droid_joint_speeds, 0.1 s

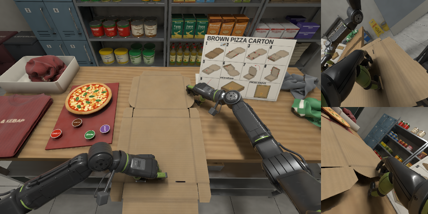R joints 38 25 -28 63 88 -39 -61, 654 -164 22, 40 32 -86, 60 62 51, 26, tips 16 19 107, 16 75 107, 6 44 74, -10 40 66, -21 39 60. L joints 16 42 -51 126 65 -56 -36, 259 29 -6, 0 -21 -98, 0 98 -21, 25, tips 16 -19 106, 17 -75 107, 6 -44 74, -10 -40 66, -22 -39 60. Torso joints 431. Base. Head 0 49. Camera 101 -1 577, 66 0 -75, 0 -100 0

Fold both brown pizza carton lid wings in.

[0.03, -0.09, -0.13, 0.12, -0.26, 0.12, 0.32, 0.72, 0.000, 0.000, 0.000, 0.000, 0.000, 0.000, 0.000, 0.000, 0.000, 0.000, 0.000, 0.000, 0.000, 0.000, 0.000, 0.00, 0.00, 0.00, 0.00, 0.00, 0.00, 0.00, 0.73, 0.000, 0.000, 0.000, 0.000, 0.000, 0.000, 0.000, 0.000, 0.000, 0.000, 0.000, 0.000, 0.000, 0.000, 0.000, 0.000, 0.000, 0.000, 0.00, 0.00, 0.00]
